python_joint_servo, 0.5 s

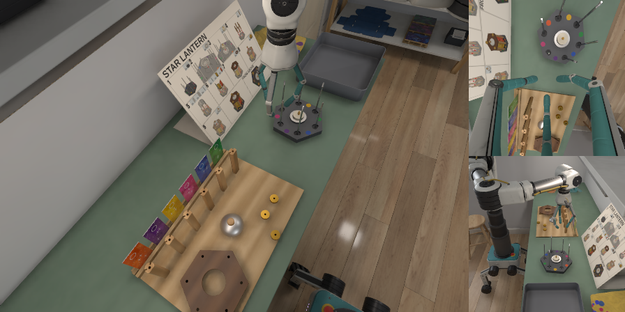R joints 83 71 -79 95 -93 93 46, 496 -384 185, 0 0 -100, -93 37 0, 47, tips 0 -30 200, 26 15 199, -26 15 200. Torso joints 370. Base. Camera 312 67 706, 33 -41 -85, -86 -51 -8
arm.servo_j([1.454, 1.235, -1.384, 1.666, -1.620, 1.627, 0.807])
arm.gripper.move(0.047)
arm.move_thumb(0.000, -0.030, 0.200)
arm.move_index(0.026, 0.015, 0.199)
arm.move_middle(-0.026, 0.015, 0.200)
torso.move(0.370)
base.move(0.000, 0.000, 0.000)

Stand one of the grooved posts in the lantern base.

arm.servo_j([1.449, 0.917, -1.390, 1.624, -1.664, 1.634, 0.740])
